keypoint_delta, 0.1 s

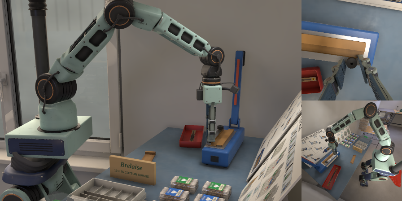R 210 363 1130, 1 100 -1, -3 -1 -100, 33. Base. Camera 463, 0 20 98, 100 1 0

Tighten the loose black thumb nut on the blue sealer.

R500500500494500480507500521 B500500500
